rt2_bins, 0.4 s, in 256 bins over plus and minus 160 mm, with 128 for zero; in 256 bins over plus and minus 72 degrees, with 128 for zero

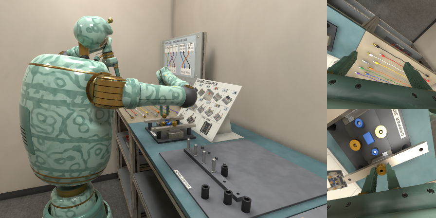R 506 -31 95, 0 0 -100, -84 54 0, 22. L 378 299 273, 21 0 -98, 0 100 0, 110. Base. Camera -214 -864 388, 63 74 -24, 76 -65 0

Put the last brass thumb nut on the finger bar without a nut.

0 128 128 128 128 128 127 169 128 128 128 128 128 128 0 128 128 128
